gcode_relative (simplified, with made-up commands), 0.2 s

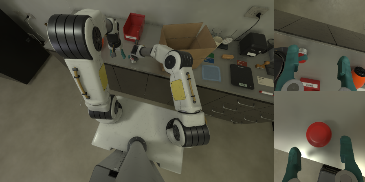R 551 195 946, 49 25 -83, 46 -89 0, 72. L 417 264 1079, 0 0 -100, 0 100 0, 72. Camera -1 17 1609, 37 10 -92, 27 -96 0

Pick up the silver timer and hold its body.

T1 G91 G1 X11.2 Y6.2 Z-18.1 A-0.4 B1.1 C1.1 S72.0
